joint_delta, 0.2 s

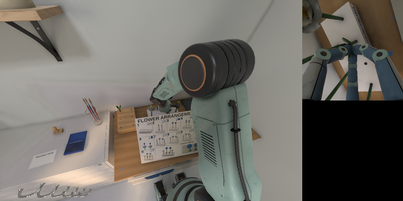R joints -5 23 116 -51 35 -68, 460 -64 910, 18 -42 -89, -40 79 -46, 0, tips 0 -9 146, 7 4 146, -6 4 146. Torso joints 259. Base. Camera 51 187 1509, 66 -20 -72, -28 -96 0

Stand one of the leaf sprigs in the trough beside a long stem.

R500502501496498504500t500508496i492492494m506494496
